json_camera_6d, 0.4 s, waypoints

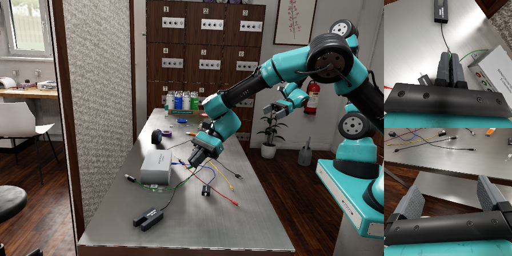R 425 -79 1375, -87 44 -23, -38 -30 88, 94. L 6 111 854, -62 69 -36, -72 -32 62, 4. Camera 479, 4 -95 -30
{"right": {"position": [0.425, -0.079, 1.375], "rotation": [-0.313, -0.850, -0.424, -0.379, -0.297, 0.876], "gripper": 0.094}, "left": {"position": [0.006, 0.111, 0.854], "rotation": [-0.312, -0.646, -0.696, -0.718, -0.319, 0.619], "gripper": 0.004}}

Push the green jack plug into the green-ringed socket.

{"right": {"position": [0.425, -0.079, 1.375], "rotation": [-0.314, -0.850, -0.424, -0.379, -0.297, 0.876], "gripper": 0.094}, "left": {"position": [0.004, 0.110, 0.913], "rotation": [-0.502, -0.714, -0.489, -0.363, -0.339, 0.868], "gripper": 0.000}}
